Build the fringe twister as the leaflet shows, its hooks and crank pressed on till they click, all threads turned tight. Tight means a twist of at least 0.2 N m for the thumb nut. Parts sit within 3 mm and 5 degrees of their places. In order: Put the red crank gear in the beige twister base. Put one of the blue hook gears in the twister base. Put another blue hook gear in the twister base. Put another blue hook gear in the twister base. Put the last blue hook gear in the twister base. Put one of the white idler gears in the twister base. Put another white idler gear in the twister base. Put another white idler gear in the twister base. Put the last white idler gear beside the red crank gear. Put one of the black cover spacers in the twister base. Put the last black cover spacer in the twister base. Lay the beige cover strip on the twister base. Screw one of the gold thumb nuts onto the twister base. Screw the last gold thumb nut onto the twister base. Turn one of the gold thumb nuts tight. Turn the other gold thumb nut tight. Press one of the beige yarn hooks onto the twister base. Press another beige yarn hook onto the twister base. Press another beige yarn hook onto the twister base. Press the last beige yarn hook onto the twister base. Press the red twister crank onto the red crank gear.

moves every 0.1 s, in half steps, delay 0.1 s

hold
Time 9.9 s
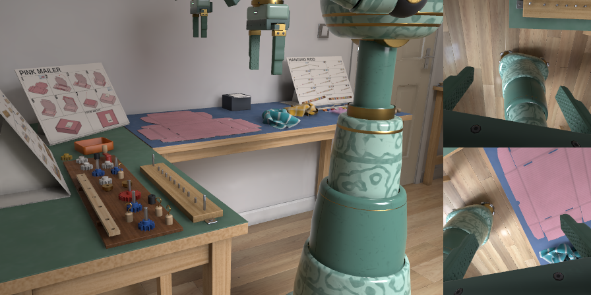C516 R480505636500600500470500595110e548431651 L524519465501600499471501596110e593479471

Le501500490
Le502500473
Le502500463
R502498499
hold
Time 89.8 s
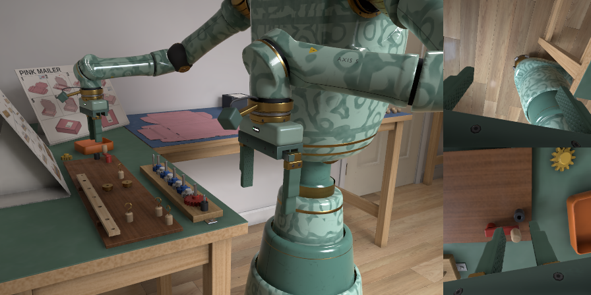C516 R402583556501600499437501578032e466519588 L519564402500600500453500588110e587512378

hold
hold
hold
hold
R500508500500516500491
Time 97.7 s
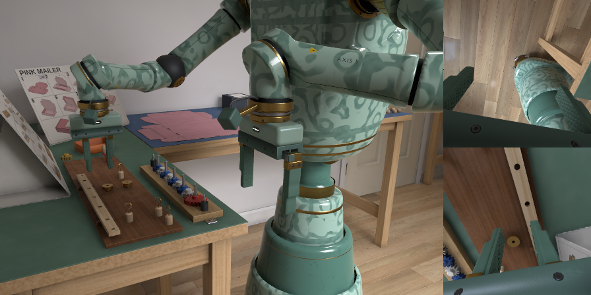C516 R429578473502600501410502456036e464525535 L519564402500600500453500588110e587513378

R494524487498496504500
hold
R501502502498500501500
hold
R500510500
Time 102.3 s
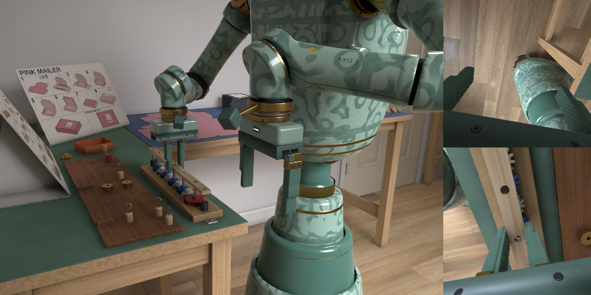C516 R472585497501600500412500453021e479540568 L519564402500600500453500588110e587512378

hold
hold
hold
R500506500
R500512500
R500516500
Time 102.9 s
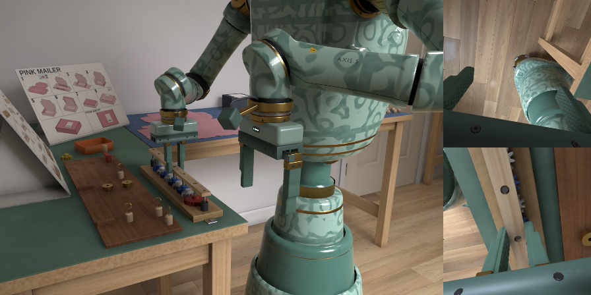C516 R472587497501600500412500453021e480540569 L519564402500600500453500588110e587512378

R500518500
R500518500
R500516500
hold
R500502500501502502500
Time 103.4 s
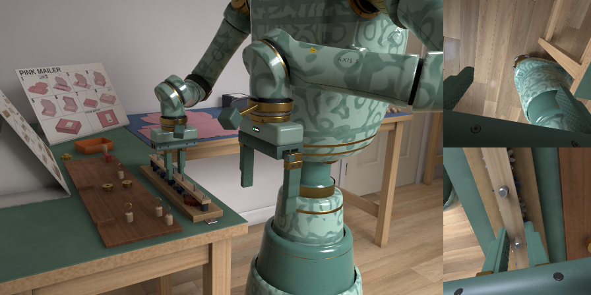C516 R472591497501600499412500453021e481541569 L519564402500600500453500588110e587512378

R500500500
hold
R500500500500500500515
hold
hold
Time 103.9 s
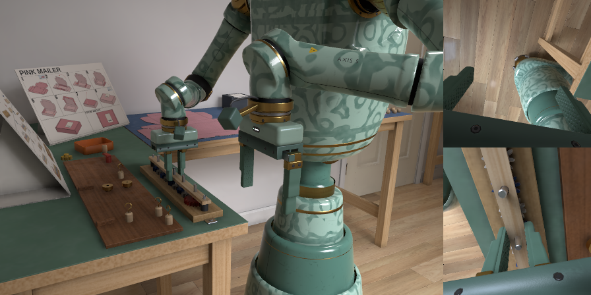C516 R472592497500600499412500453029e481541569 L519564402500600500453500588110e587512378

R501500502
R501496502
R500476500
R497452499500498500500e485492495
R479432501500490500500
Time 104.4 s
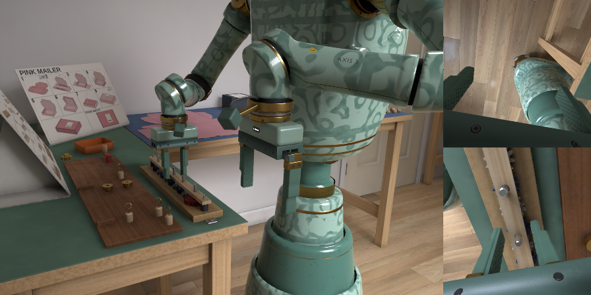C516 R472588497500600499412500453036e481541569 L519564402500600500453500588110e587513378

R458428501500482500500
R437446502502472499500
R427472501502466499500
R424492503500464500500e485490491
R424498503500464500500e491494489
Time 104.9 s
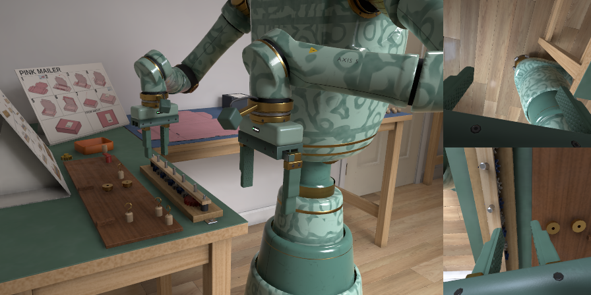C516 R458576497501600500424500435036e471534568 L519564402500600500453500588110e587513378

R424506503500464500500e493496485
R426514502498466501500
R444534502498474501500
R463546502501484502500
R482534502501492502500
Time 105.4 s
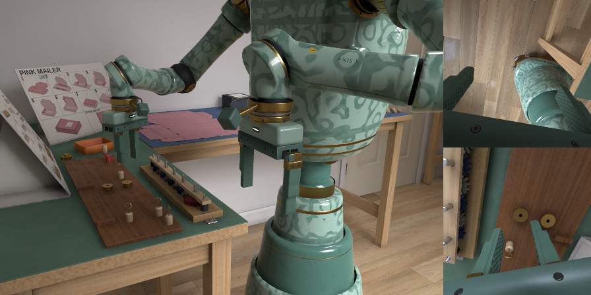C516 R440581498501600500446500416036e470533564 L519564402500600500453500588110e587513378

hold
R501502502
hold
R502504499
R503518498498500501500
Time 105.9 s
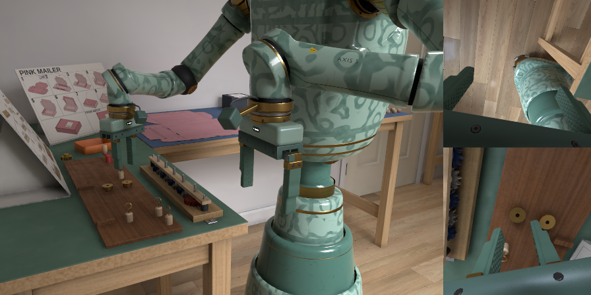C516 R439584498500600500447500415036e471534563 L519564402500600500453500588110e587513378

R507534496
R505544497
R503546498
R502540499
R500532500
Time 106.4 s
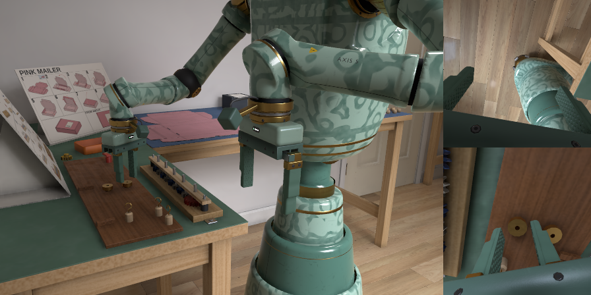C516 R440594497500600500448500415036e474537562 L519564402500600500453500588110e587513378

R500518500
hold
hold
R501500502
R501500502500500500464
hold
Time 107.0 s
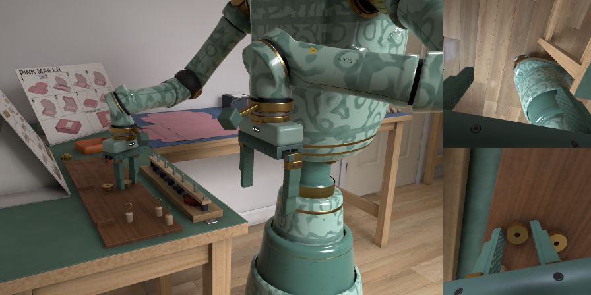C516 R440597497500600499448499415036e475538561 L519564402500600500453500588110e587513378

hold
hold
R500494500
R500476500
R503454498500498500500
R515430490500494500500
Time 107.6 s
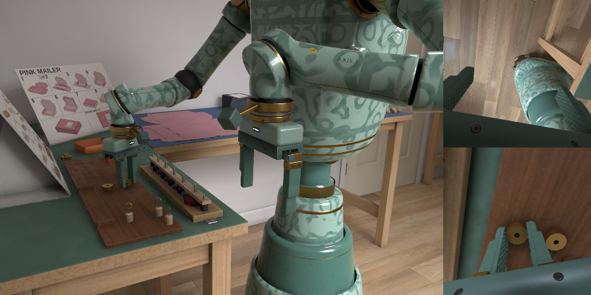C516 R440595497500600499448499415026e474537561 L519564402500600500453500588110e587513378

R531420478500492500500e486490492
R554438461500486500500e495498477
R574468446501478497500e505506463
R586488438502474499500e512512455
R588496437500474500500e516514450
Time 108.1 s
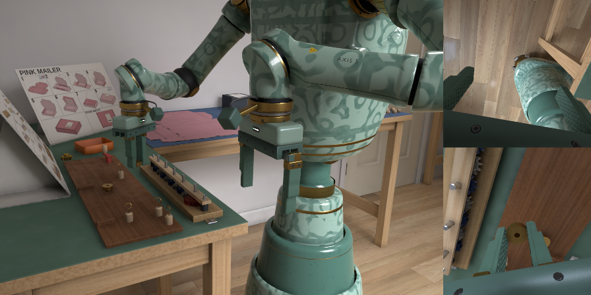C516 R450580490500600499457499410026e473536558 L519564402500600500453500588110e587512378

R588500437500476500500e519514448
R588500437500476500500e522512446
R586500438500476500500e526510443
R586500438499474498500e529510441
R589502439499474498500e532508439
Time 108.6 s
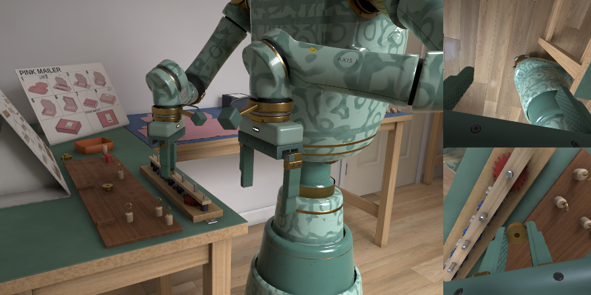C516 R473580473500600500478499402026e478540544 L519564402500600500453500588110e587512378

R586504441500476500500e535506440
R567516453500480500500
R546526468500486500500
R524520485
hold
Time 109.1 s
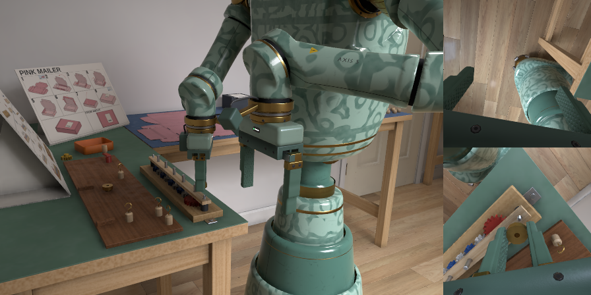C516 R491583459500600500498500400026e486541531 L520564402500600500453500588110e587512378

hold
hold
R498502501499500498500
R498506501
R498510501
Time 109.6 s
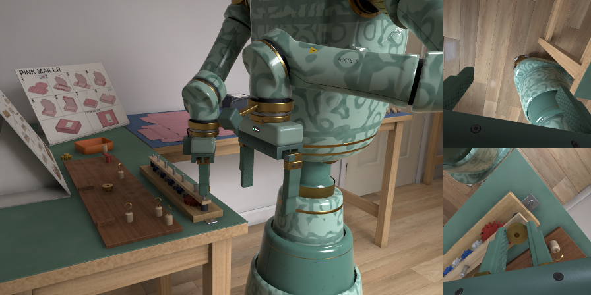C516 R492585459500600499498499400026e486541530 L519564402500600500453500588110e587512378

R500512500
R500510500
R498508501
R498504501
hold
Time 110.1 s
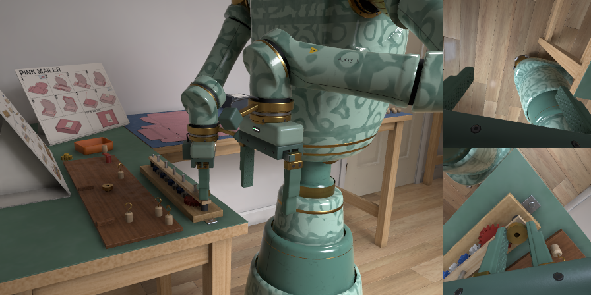C516 R492587459501600499498499400026e487542531 L520564402500600500453500588110e587512378

hold
R498502501500546500500
R498502501502592499500
R498502501502614499500e538518497
R498502501502616499500
R498502501503616501500
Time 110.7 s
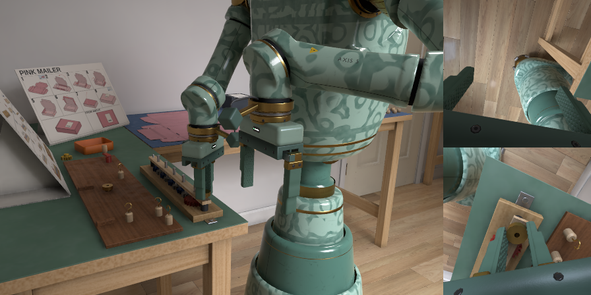C516 R492587459501600499449500414026e491544531 L520564402500600500453500588110e587513378

R498502501503618501500
R498502501502618499500e557516492
R498502501500616500500
R498502501500618500500e536506494
R498502501502616499500e511502498
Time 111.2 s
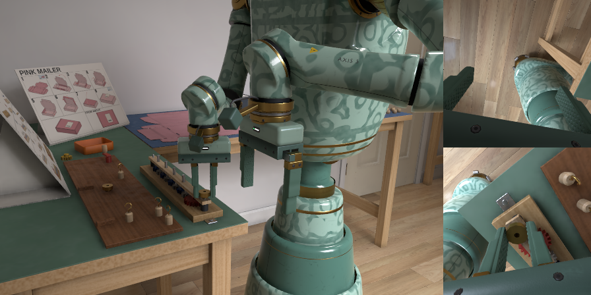C516 R492587459501600499400501500026e504548529 L520564402500600500453500588110e587513378

R498502501502618499500e497500499
R498502501502616499500e494500502
R497502502501616502500e498500501
R497502502501610502500e501500502
R497502502501570502500
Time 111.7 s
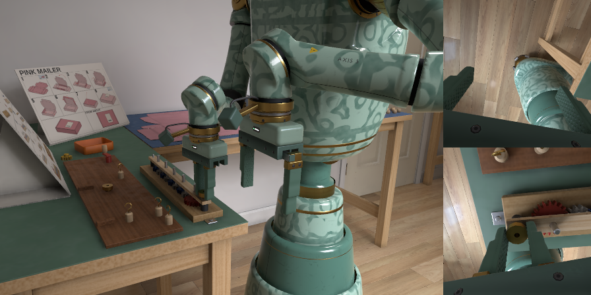C516 R492587459501600499450501587026e506548528 L520564402500600500453500588110e587513378

R497502502501528502500
hold
hold
R497502502500502500510
hold
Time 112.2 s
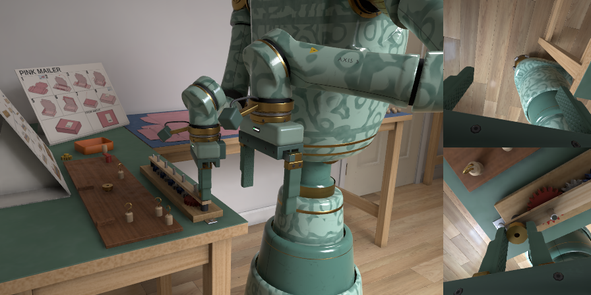C516 R492587459501600499479501598026e507548528 L520564402500600500453500588110e587513378

hold
hold
R501494502
R497472502500498500500e494496494
R489450505500494500500e483494492
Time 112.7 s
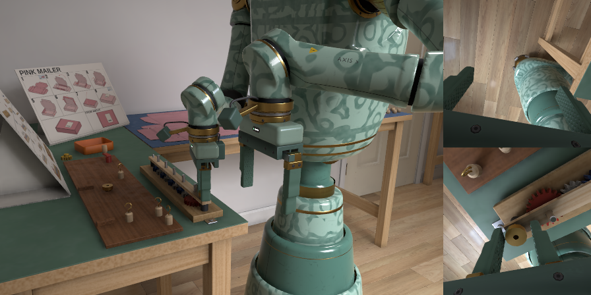C516 R492587459501600499479501598036e506548528 L519564402500600500453500588110e587513378

R463448516501482502500e467492500
R438460530500472500500e434488519
R420476539500464500500e400478540
R417490541500462500500e390468551
R417496541502462499500e400462552
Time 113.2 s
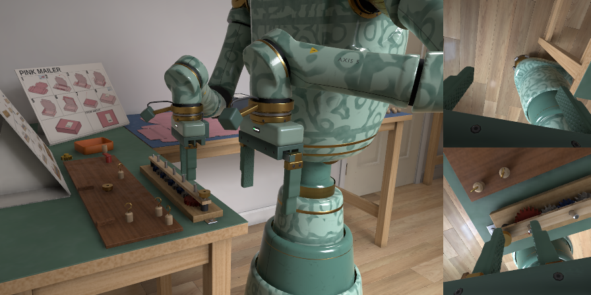C516 R481577464501600499462501592036e493546532 L520564402500600500453500588110e587513378

R419498540502462499500e427468546
R419498540500462500500e455480538
R417498541500462500500
R420500542500462500500
R420500542500462500500
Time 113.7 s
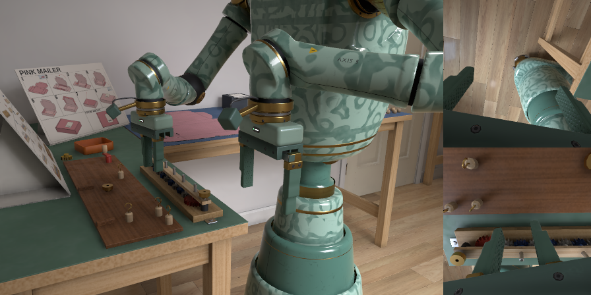C516 R460577475501600500432501574036e476539543 L519564402500600500453500588110e587513378

R419498540500462500500
R419498540500462500500
R419502540498462501500
R423510539498464501500
R439530531500472500500
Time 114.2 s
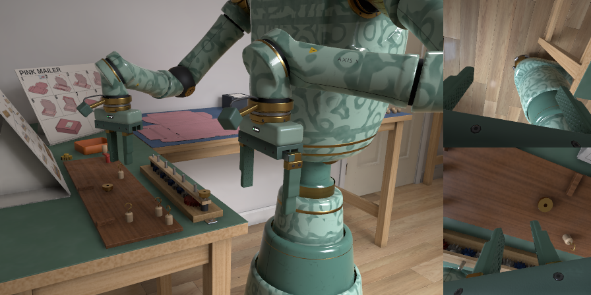C516 R438577486502600499411502546036e470534550 L519564402500600500453500588110e587513378

R459544521501480502500
R480534510
R495512503498496501500
hold
R503500501
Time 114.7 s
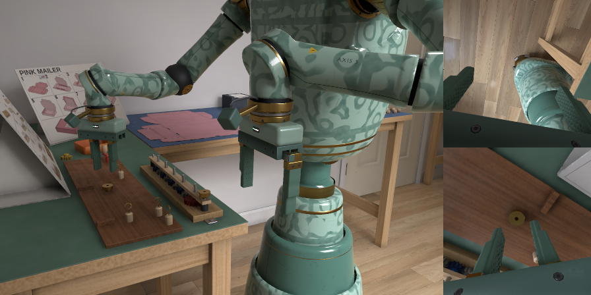C516 R428584491501600499405502532036e468533551 L519564402500600500453500588110e587513378

hold
hold
hold
R502498499
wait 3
R501518502501500502500
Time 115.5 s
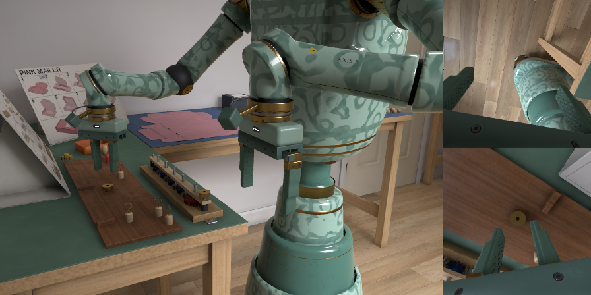C516 R429584490501600499405502532036e469533551 L519564402500600500453500588110e587513378

R501536502
R501546502
R501546502
R501542502
R501532502
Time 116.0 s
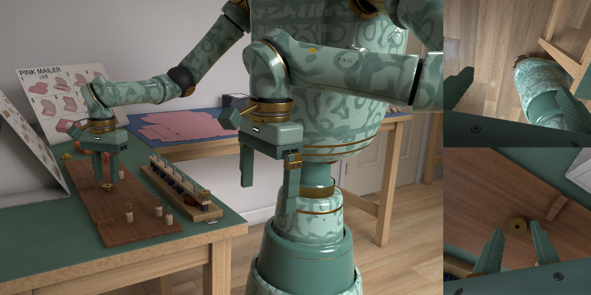C516 R429591491501600500405501532036e470535550 L519564402500600500453500588110e587513378

R500518500
hold
hold
hold
hold
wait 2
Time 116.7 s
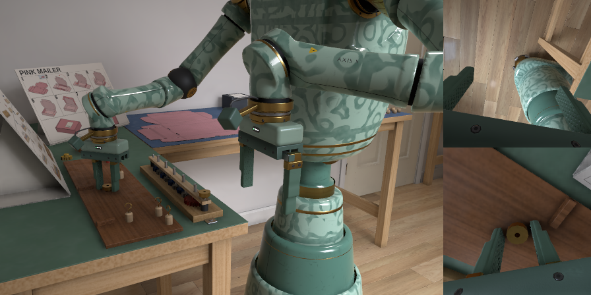C516 R429597491500600500405501532036e471535549 L519564402500600500453500588110e587513378

R500498500
hold
R500498500500502500500
hold
R501498502500500500464 L500500500500500500460
L500500500500500500460
R500500500 L501500502500500500460
R500500500 L501498502500500500466
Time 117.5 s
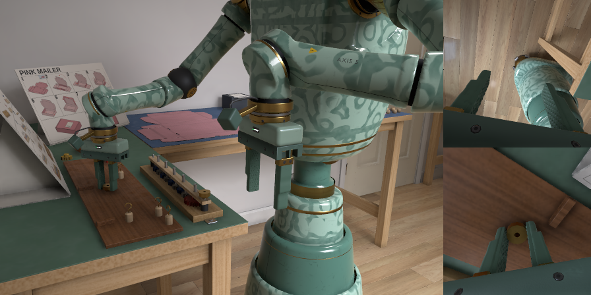C516 R429597491501600500405501532025e471535549 L519564402500600500453500588068e587513378

hold
hold
R500496500
R500474500 L497502507
R502448503500498500500 L492504517
R510430520500488500500 L482506540
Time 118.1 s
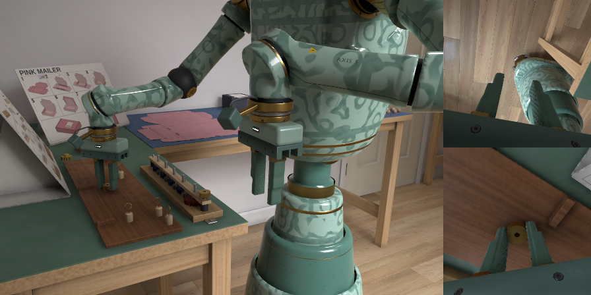C516 R429595491500600500405501532025e471535549 L519564402500600500453500588035e587513378

R517430539500476500500 L473510562
R523450552502468499500e502500556 L461516584
R526476557502464499500 L452518597
R528492556502462499500 L451520602e416550546
R529498557502460499500 L451520602e417548553
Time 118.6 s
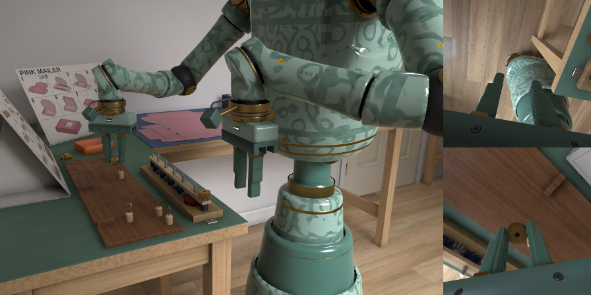C516 R433581500500600499401500512025e471535561 L511568419500600500453500588035e573522384

R529500560501462497500 L453518601e419540556
R529500560501462497500 L451518602e420534560
R529500557502462499500 L451520602e424530567
R528500556500462500500 L453522598e432526569
R529500557500462500500 L464526582e452526566
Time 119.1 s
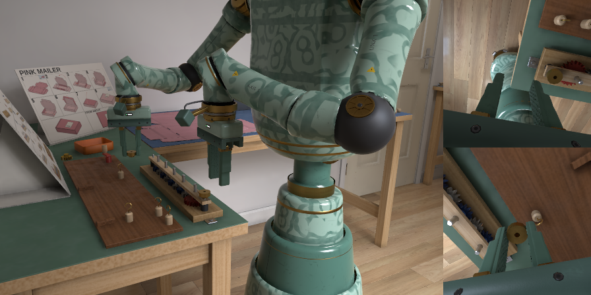C516 R440581513500600500402500480025e475534578 L500573443501600500453501588035e551532399

R529500557502462499500 L474528559
R529502557502462499500 L486520530
R528502556500462500500 L496508509
R524510549500466500500
R519518540502474499500 L502500499
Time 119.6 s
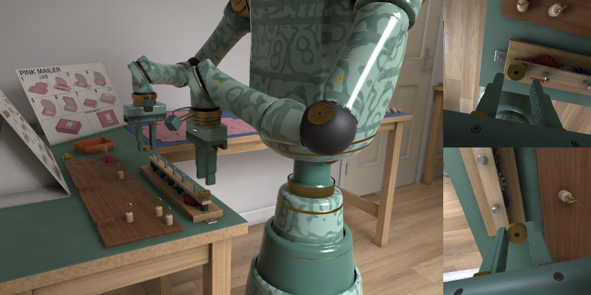C516 R449581529500600500416500445025e481529594 L493579459501600500453501588035e544536411

R512516523502486499500
R504506510
hold
R500498500500500500500
L500502500
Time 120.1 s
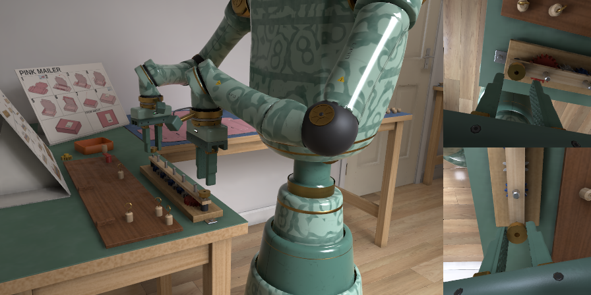C516 R451584535500600500424500435025e484528599 L493579459500600500453500588035e544536411

R502504499e508508497 L498516497
R502508499499500498500 L494530494
R503512501 L496538493
R502512499 L498536497
R502510499 L500522500
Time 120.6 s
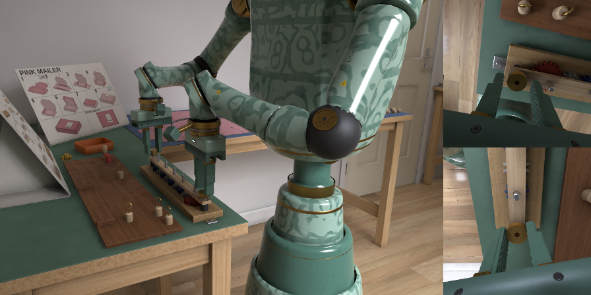C516 R451586535501600500424501435025e486529598 L492585458501600500453500588035e546538412

R502506499
hold
R503502501
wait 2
R503502501500546500500 L500500500
R503502501500592500500e510510496
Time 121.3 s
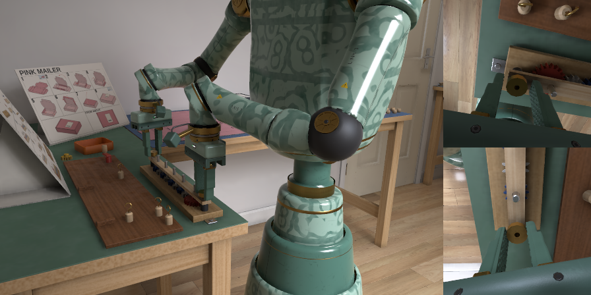C516 R451587534501600500422500437025e486530598 L492587458500600500453500588035e547539413

R503502501500614500500
R503502501500616500500e513514494
R503502501500618500500
R503502501500616500500e514514491
R503502501500616500500
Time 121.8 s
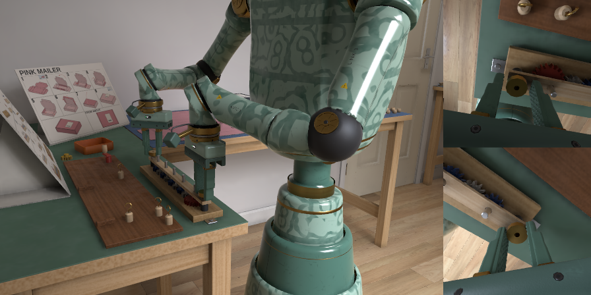C516 R451587534501600499406501533025e488532597 L492587458500600500453500588035e547539413

R503502501500616500500
R503502501502616499500e514514491
R503502501502616499500
R503502501500618500500e517516489
R503502501500618500500
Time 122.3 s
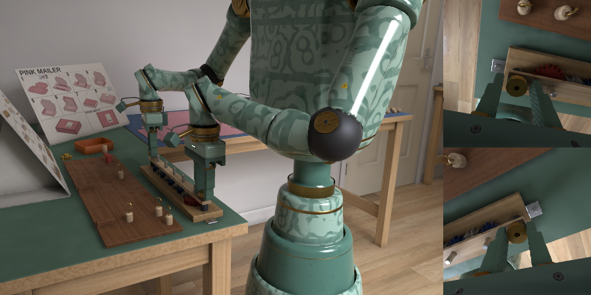C516 R451587534501600499480501598025e491535595 L492587458500600500453500588035e547539413

R503502501502616499500e516516488
R503502501502608499500
R503502501500570500500
R503502501500528500500
hold
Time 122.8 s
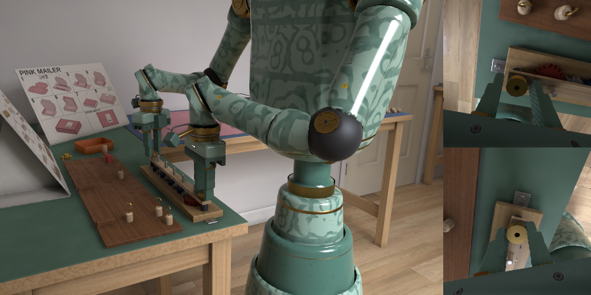C516 R451587534500600499559500581025e494538592 L492587458500600500453500588035e547539413

hold
R503502501500502500510
R503502501500502500509
hold
hold
R500498500500492500500
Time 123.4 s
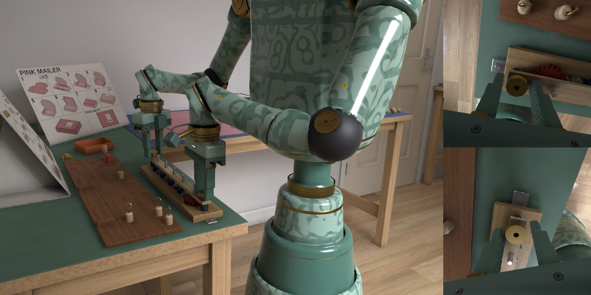C516 R451587535500600499560500580035e495538592 L492587458500600500453500588035e547539413

R500498500500454500500 L500498500500492500500
R500498500500414500500e490492506 L500498500500484500500
R500500500500392500500 L500500500500480500500
R502500499499388498500 L502500499500480500500
R501498502500386500500e488488508 L502500499500482500500
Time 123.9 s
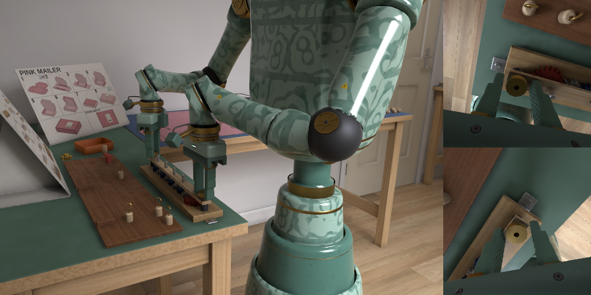C516 R451587534501600499513501599034e493537594 L492587458500600500445500584035e547539413

R500498500500388500500 L500500500500482500500
R500500500500388500500 L500500500500480500500
R500500500500388500500e490488506 L500498500500480500500
R500498500500386500500 L501498502500480500500
R501498502500386500500e492490505 L501500502500480500500
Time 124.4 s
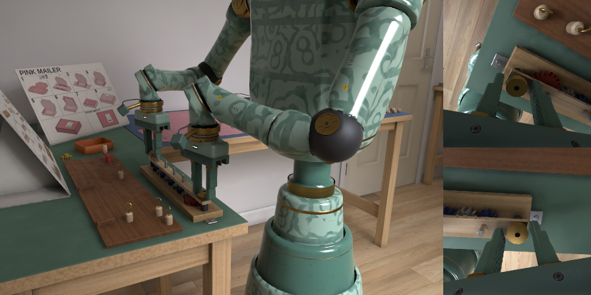C516 R451587534501600500423501563034e489533596 L492587458500600500432500573035e547539414

R501500502499386498500 L502500499500480500500
R502500499499388498500 L502500499500482500500
R500498500498388501500e492492505 L500500500500482500500
R500498500498388501500 L500500500500480500500
R500498500500388500500 L500498500500480500500
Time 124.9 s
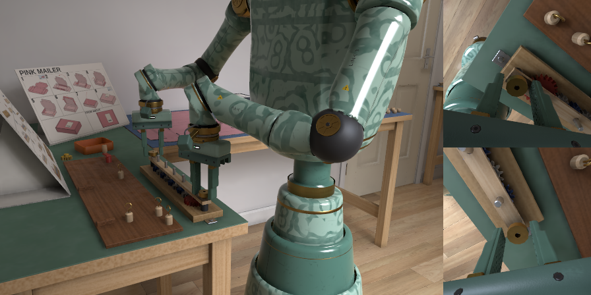C516 R451587534501600499406501467034e487531597 L492587458500600500420500560035e548540414

R500498500500388500500e492490503 L500498500501482502500
R500500500500388500500 L500500500501482502500
R500500500498388501500 L503500501500480500500
R500498500498388501500e493492504 L501500502500480500500
R501498502500388500500 L500500500500480500500
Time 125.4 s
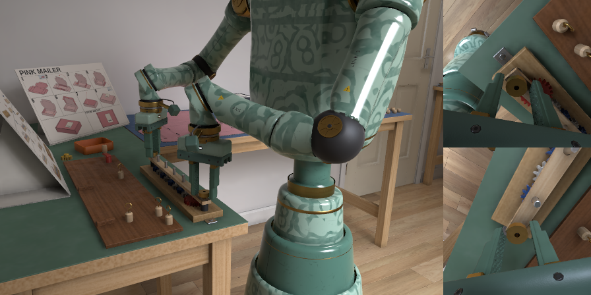C516 R451587534501600500478500402034e484528599 L492587458500600500411500545035e548541415

R500498500500388500500 L500500500500480500500
R500500500500386500500e494494502 L502498499500482500500
R500500500500386500500 L502498499500482500500
R503500501499388498500 L501500502500480500500
R500498500499388498500e495492503 L501500502500480500500
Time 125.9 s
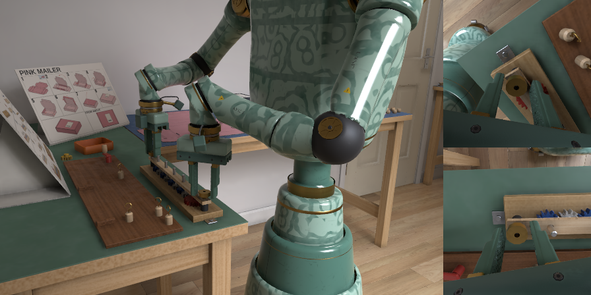C516 R451587535501600500572499430034e483526599 L492587458500600500404500528035e549541415

R500498500498396501500 L500500500500482500500
R502498499498432501500
R502500499500474500500 L500498500500496500500
R500500500
hold
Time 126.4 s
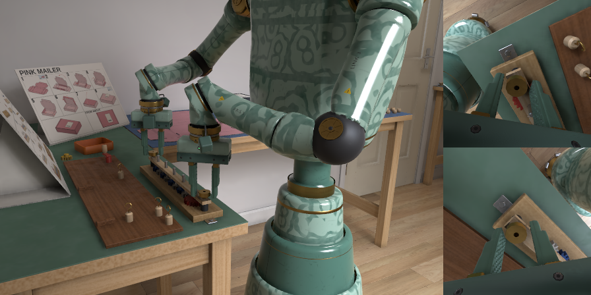C516 R451587534501600499600499493034e482524600 L492587458500600500401500516035e549541416

R501498502500500500466 L500500500500500500465
Le503504505
hold
R502500499
R502500499500508500500 L500500500500508500500
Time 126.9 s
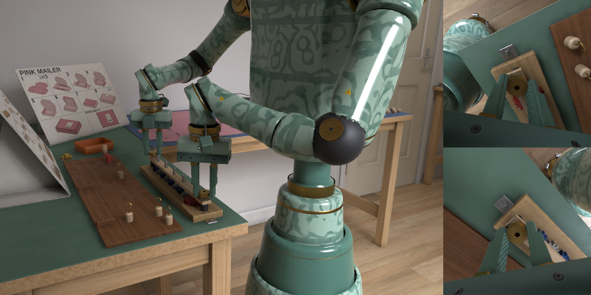C516 R451587535501600500600499494025e482524600 L492587458500600500401500516025e549542417

R502500499500548500500 L500500500500548500500
R502500499499590498500e506508498 L500500500500590500500
R502500499500610500500 L500500500500610500500
R502500499500614500500 L500500500498614501500
R502500499500614500500e510510496 L500500500498614501500
